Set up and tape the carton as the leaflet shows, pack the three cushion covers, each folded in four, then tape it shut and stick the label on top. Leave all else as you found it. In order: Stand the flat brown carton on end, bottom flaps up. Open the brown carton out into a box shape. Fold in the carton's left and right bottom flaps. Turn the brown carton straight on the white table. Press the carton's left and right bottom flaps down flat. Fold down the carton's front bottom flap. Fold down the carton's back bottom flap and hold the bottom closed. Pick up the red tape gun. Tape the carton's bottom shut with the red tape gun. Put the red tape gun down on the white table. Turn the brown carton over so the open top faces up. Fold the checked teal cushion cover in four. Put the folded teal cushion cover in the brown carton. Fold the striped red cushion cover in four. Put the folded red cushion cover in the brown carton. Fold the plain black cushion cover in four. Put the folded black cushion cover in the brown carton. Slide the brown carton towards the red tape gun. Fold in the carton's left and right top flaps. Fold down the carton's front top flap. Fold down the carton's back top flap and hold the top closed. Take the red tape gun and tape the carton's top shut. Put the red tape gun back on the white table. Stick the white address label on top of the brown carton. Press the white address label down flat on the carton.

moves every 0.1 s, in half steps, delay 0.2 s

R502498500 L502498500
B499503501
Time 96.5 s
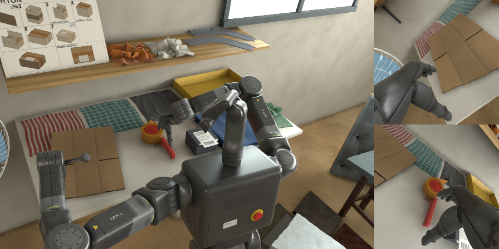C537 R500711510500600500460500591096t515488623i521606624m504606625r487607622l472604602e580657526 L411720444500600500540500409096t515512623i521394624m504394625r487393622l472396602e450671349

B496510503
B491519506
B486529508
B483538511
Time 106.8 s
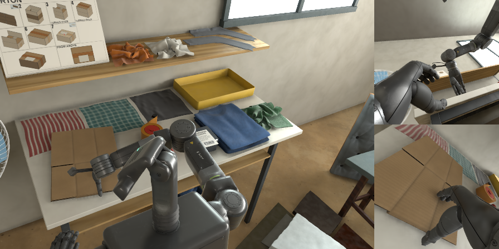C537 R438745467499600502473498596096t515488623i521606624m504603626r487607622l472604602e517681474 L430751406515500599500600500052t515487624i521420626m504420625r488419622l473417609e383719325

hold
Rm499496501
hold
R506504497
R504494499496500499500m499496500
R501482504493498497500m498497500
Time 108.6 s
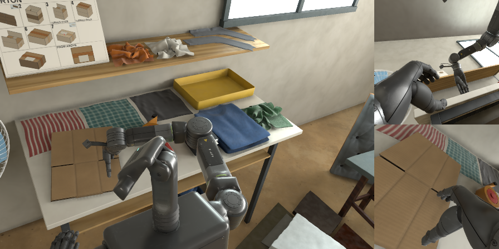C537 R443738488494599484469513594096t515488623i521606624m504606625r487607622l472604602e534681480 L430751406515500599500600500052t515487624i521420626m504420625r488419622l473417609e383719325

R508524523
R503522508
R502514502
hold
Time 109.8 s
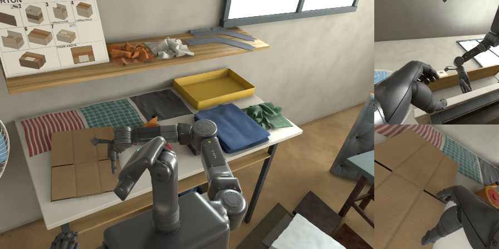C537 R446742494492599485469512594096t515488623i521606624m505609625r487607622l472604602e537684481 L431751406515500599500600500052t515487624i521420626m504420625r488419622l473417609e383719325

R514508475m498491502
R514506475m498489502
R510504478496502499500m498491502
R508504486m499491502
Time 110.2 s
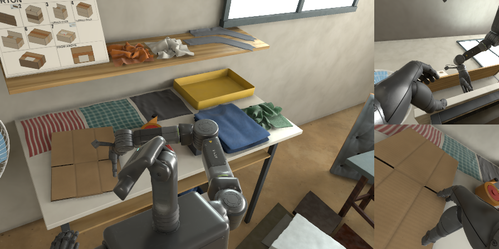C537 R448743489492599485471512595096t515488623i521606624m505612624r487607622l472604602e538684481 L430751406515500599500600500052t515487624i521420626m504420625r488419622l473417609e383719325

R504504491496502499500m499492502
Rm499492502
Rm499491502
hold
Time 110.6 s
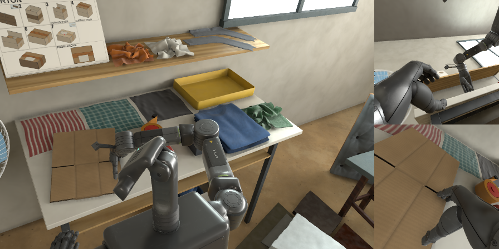C537 R448743488492599485472512595096t515488623i521606624m504609625r487607622l472604602e539684481 L430751406515500599500600500052t515487624i521420626m504420625r488419622l473417609e383719325

hold
hold
R509506484496502499500
R513506473496504499500
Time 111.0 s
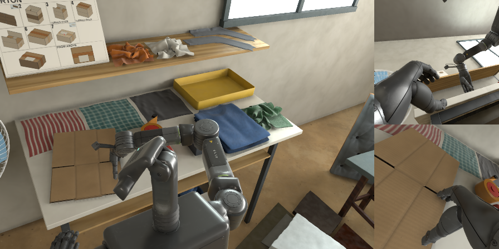C537 R448743488492599485472512595096t515488623i521606624m504607625r487607622l472604602e539684481 L430751406515500599500600500052t515487624i521420626m504420625r488419622l473417609e383719325

R517506469496504499500
R517506469496504499500
R517506470496506499500
R517506470496506499500
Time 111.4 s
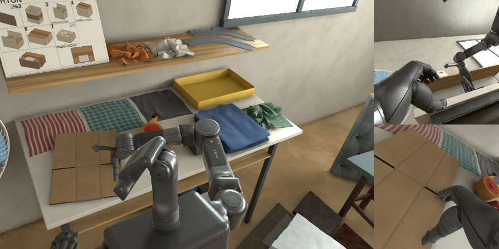C537 R450743483491598485474512596096t515488623i521606624m504605626r487607622l472604602e539683481 L430751406515500599500600500052t515487624i521420626m504420625r488419622l473417609e383719325

R515506469496506499500m499496501
R515506469
R517506469496504499500
R517506470496506499500
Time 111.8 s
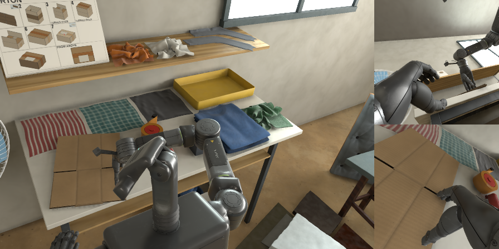C537 R453743478490598485478512597096t515488623i521606624m504605625r487607622l472604602e539683481 L430751406515500599500600500052t515487624i521420626m504420625r488419622l473417609e383719325

R517506470496506499500
R515506471496504499500m499496501
R513506479
R506506489496502499500
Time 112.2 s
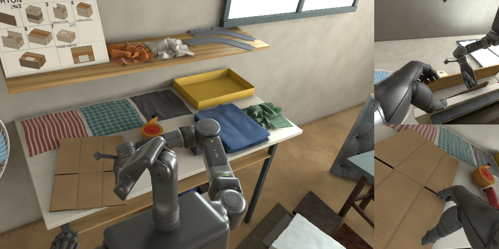C537 R455743473490598486481512597096t515488623i521606624m504606625r487607622l472604602e539683481 L430751406515500599500600500052t515487624i521420626m504420625r488419622l473417609e383719325

R505506495
hold
R505506493m499494501
R509506484496502499500
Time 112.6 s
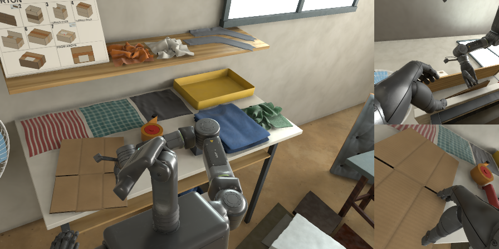C537 R456743471490598486482512598096t515488623i521606624m504607625r487607622l472604602e539683481 L430751406515500599500600500052t515487624i521420626m504420625r488419622l473417609e383719325

R514506475496504499500
R517506470496506499500
R517506469496506499500m499493502
R517506469
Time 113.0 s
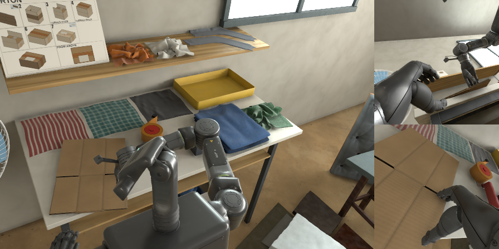C537 R457743468490598486484512598096t515488623i521606624m504607625r487607622l472604602e539683481 L430751406515500599500600500052t515487624i521420626m504420625r488419622l473417609e383719325

R515506469496504499500
R515506469496506499500
R515506469496506499500m498492502
R517506469496506499500e491498497
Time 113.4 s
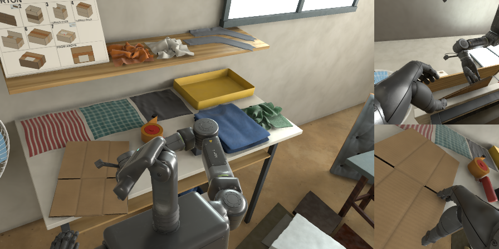C537 R459743462489599487488512599096t515488623i521606624m504607625r487607622l472604602e537683481 L430751406515500599500600500052t515487624i521420626m504420625r488419622l473417609e383719325

R517506470
R513506479
hold
hold
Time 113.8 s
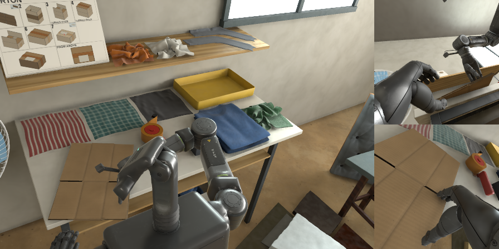C537 R462743458489599487490511599096t515488623i521606624m504606625r487607622l472604602e536682481 L430751406515500599500600500052t515487624i521420626m504420625r488419622l473417609e383719325

L511498506500496500500t500497500i500503500m500503500r500503500l500503500
L523496514500492500500t500495500i500505500m500505500r500505500l500505500
L535496524500488500500t500495500i500505500m500505500r500505500l500505500
L540496531500484500500t500496500i500505500m500505500r500505500l500505500e508536535
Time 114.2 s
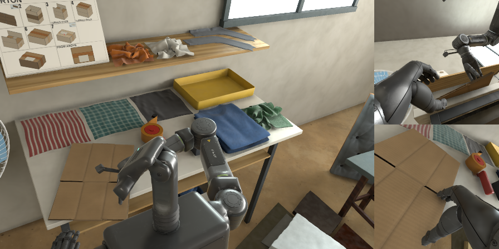C537 R462743457489599487490512599096t515488623i521606624m504606625r487607622l472604602e536682481 L432751407513500599500600500049t515485624i521422626m504421625r488421622l473419609e383720326

L539496538500484500500i500502500m500501500
L536496544500484500500t501487498i500507499m500503499
L531496545500488500500t500499500i500502500m500501500
L525498546500490502500t500501500i500499500
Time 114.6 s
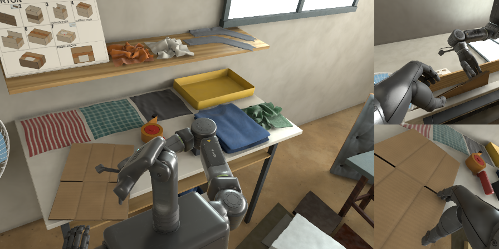C537 R462743457489599487490512599096t515488623i521606624m504606625r487607622l472604602e536682481 L439750414502500600500600500039t515480624i521427626m504426625r488426622l473425609e385727332

L515498550500492502500
L510498553500494500500
L501498553e507508537
L495496550500498500500e502504536
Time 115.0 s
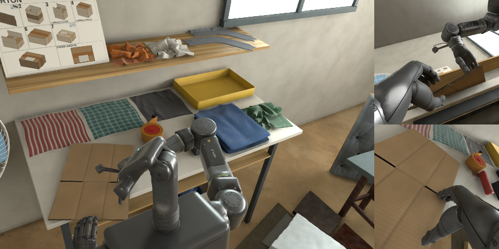C537 R462743457489599487490512599096t515488623i521606624m504606625r487607622l472604602e536682481 L443750425495500600500600500036t515478624i521428625m504427625r488427622l473425609e389734340

L493498540e500502524
L495498527e501502516
L498498513
L501498504
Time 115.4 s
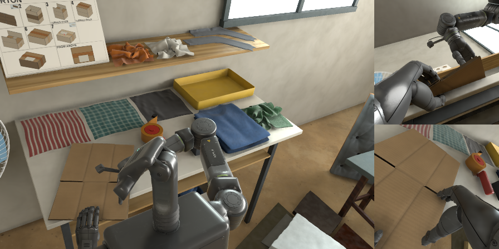C537 R462743457489599487490512599096t515488623i521606624m504606625r487607622l472604602e536682481 L441750435494500600500600500036t515479624i521427625m504427625r488427622l473425609e390736348

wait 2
Lt500498500i500503500m500503500r500503500l500503500
Lt500496500i500505500m500505500r500505500l500505500
Lt500496500i500505500m500505500r500505500l500505500
Lt500496500i500505500m500505500r500505500l500505500
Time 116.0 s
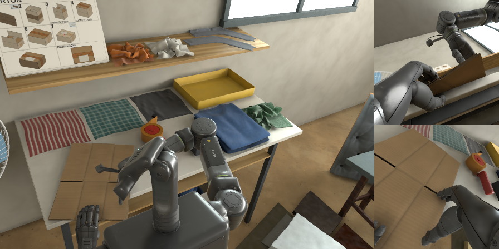C537 R462743457489599487490512599096t515488623i521606624m504606625r487607622l472604602e536682481 L441750436494500600500600500034t515478624i521429625m504429625r488428622l473427609e390736348

Lt500496500i500505500m500505500r500505500l500505500
Li500505500m500505500r500505500l500505500
Lt500496500i500505500m500505500r500505500l500505500
Rm499494501 Lt500496500i500506500m500505500r500505500l500505500
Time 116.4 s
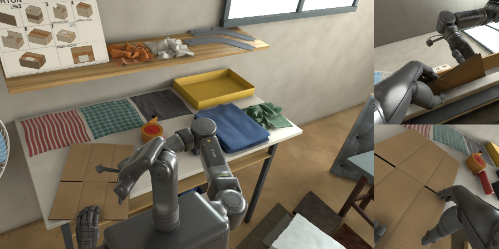C537 R462743457489599487490512599096t515488623i521606624m504606625r487607622l472604602e536682481 L441750436494500600500600500023t515473624i521435626m504435625r488434622l472432609e390736348

Lt499496500i500506500m500505500r500505500l500505500
Lt499496500i500506500m500505500r500505500l500505500
Lt500496500i500506500m500505500r500505500l500505500
Lt500496500i500501499m500500499r500506500l500505500
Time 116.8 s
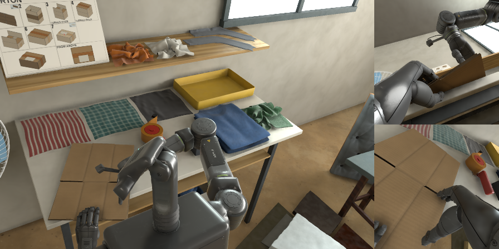C537 R462743457489599487490512599096t515488623i521606624m504606625r487607622l472604602e536682481 L441750436494500600500600500011t515468624i521442626m504442626r488442622l472440609e390736348

Lt500496500m500499499r500501500l500505500
Lt501493498i500508498m500504499r500503499l500506500
Lt502479492i499516495m500508498r501505498l501502500
Lt504467483i498522490m501511495r501507497l502504499
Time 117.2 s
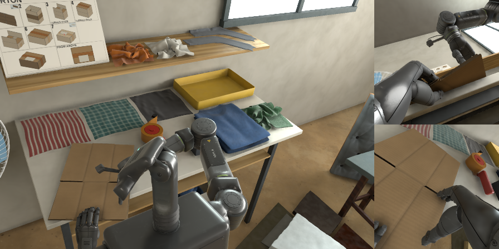C537 R462743457489599487490512599096t515488623i521606624m504607625r487607622l472604602e536682481 L441750435494500600500600500007t515465625i521443626m504443625r487444623l472445609e390736348

Lt505464481i498523489m501511495r501507497
Lt505463480i497523489
Rm499494502 Lm500511495
Lt505464481
L502500500
hold
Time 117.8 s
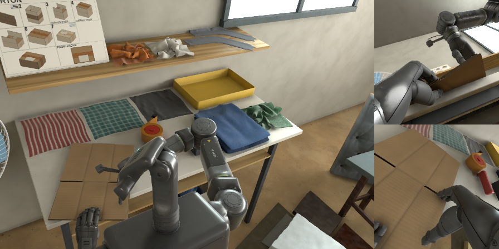C537 R462743457489599487490512599096t515488623i521606624m504606625r487607622l472604602e536682481 L441750435494500600500600500003t515463624i522446626m504446625r488446622l472447610e390735348

hold
R506490499t500505501i500495501m499498500r500495500l500496502
R509470504t500511501i500489501m500499500r500489500l500492504
R513444518t500512501i500488501m500501500r500488500l500493504
R521428529t500513500i500488500r500488500l500495502
R532430541500494502500t500512500i500488500m500501500r500488500l501494503
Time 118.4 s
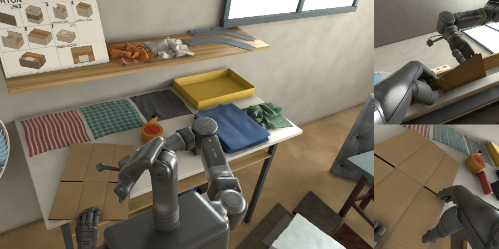C537 R463739458489598486490513599090t515496624i521597625m504605625r488598622l472598605e539679481 L441750435494500600500600500003t515463624i522446626m504446625r488446622l472447610e390735348

R541440549501484506500t500512500i500489500r500488500l501492503
R548450554502478510500t500513500i500489500r500488500l500488502
R553456557504474511500t500506500i500499500m500497500r500505500l500499500
R553462559504472513500t501516498i500494499m500491500r500507500l500503500
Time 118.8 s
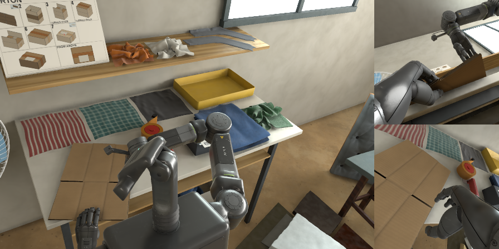C537 R470725467487598485482513598068t515511624i521582626m504606626r488583622l473590609e556675481 L441750435494500600500600500003t515463624i522446626m504446625r488446622l472447610e390735348

R555466559504472513500t500501500i500496500m500496500r500495500l500497500
R555468559502472514500t500499500m500493500r500492500e610514470 Ll502504498
R556468561503474516500m500490500r500495500l500490500
R554466561503480516500m500489500r500496500l500496500
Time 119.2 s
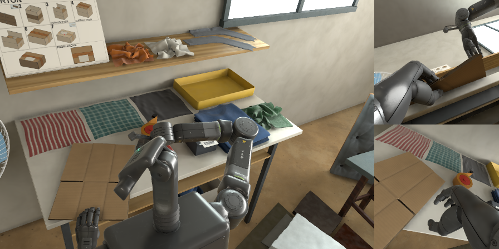C537 R481718480481597485462507592052t515521624i521575625m504600626r488581622l473585610e580678477 L441750435494500600499600500003t515463624i522446626m504446625r488446622l472447610e390735348

R554468561503484516500m500488500l500497500
R552466564499488516500m500488500
R552464564497492519500m500488500
R551464566493496519500t500511499i500494499m500499500
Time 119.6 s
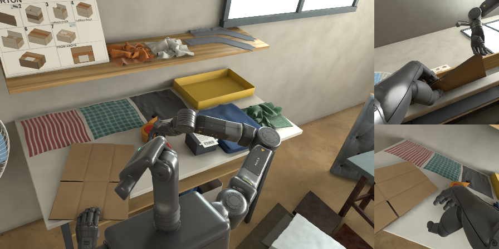C537 R491712492474595483450501586048t515518624i521575626m504588626r488576622l472579609e594681471 L441750436494500600499600500003t515464624i522446626m504446625r488446622l472447609e390735348

R549466566490498522500t501524495i500488498m500498499
R549466568484498525500t500501500i500500499m500498500
R547468567482500526500t500489502i500507501m500495500
R544470565482500526500i500508501m500497500
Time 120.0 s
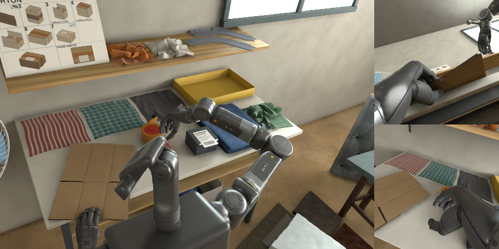C537 R501704506461589477446498584030t515530623i521569625m504580625r488575622l472578609e603684465 L441750436494500600499600500003t515464624i522446626m504446625r488446622l472447609e390735348

R542474562482502524500
R533478549485504519500
R520484531488504514500
R509490515
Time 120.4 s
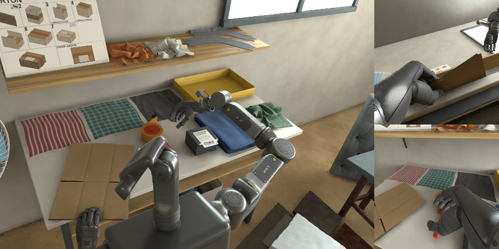C537 R510698520445576466446499584041t515519625i521575625m504575625r488575622l472578609e604686464 L442750436494500600499600500003t515464624i522447626m504446625r488446622l472447609e390735348

hold
R497498496500500500500
R497498496
L500500498m501511494l502503499
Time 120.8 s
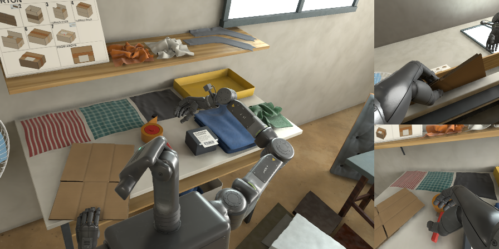C537 R513696524440571463448500585041t515519625i521575625m504575625r488575622l472578609e604686465 L442750436494500600499600500003t515464624i522446626m504446625r488446622l472447609e390735348

L501494496499500494500
L501488494500504490500
L501478492501506484500
L500472490502508479500
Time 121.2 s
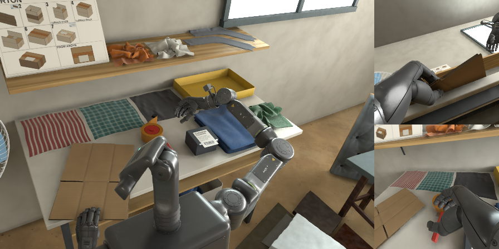C537 R513696524440571463448500585041t515519625i521575625m504575625r488575622l472578609e604687465 L442749436494500600500600500003t516464624i522447626m506446625r488446622l473447609e390735348

L500468490502510477500
L498470490500510480500
L497470492500512480500
L495470493500512478500
